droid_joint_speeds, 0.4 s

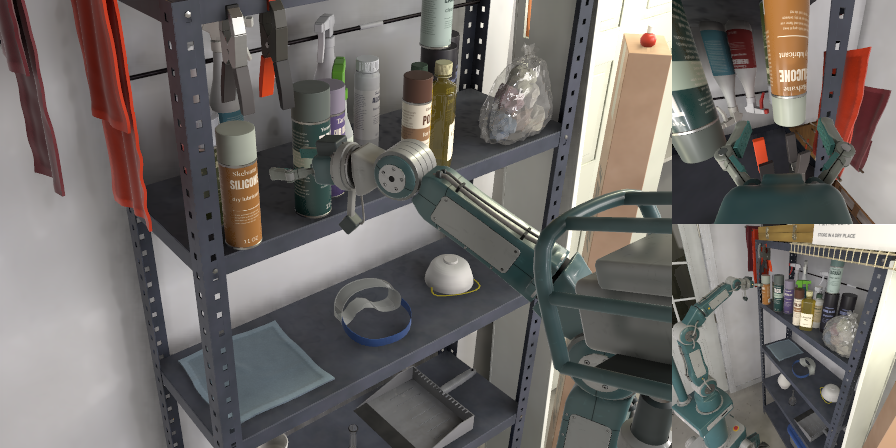R joints 5 -9 74 3 35 -3, 510 -37 577, 98 -6 -19, 6 100 -1, 70. Base. Camera -36 834 1073, 40 -76 -51, -89 -47 -1

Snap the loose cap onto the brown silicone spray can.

[0.03, -0.14, 0.16, 0.05, -0.02, -0.05, 0.00, 0.000, 0.000, 0.000]
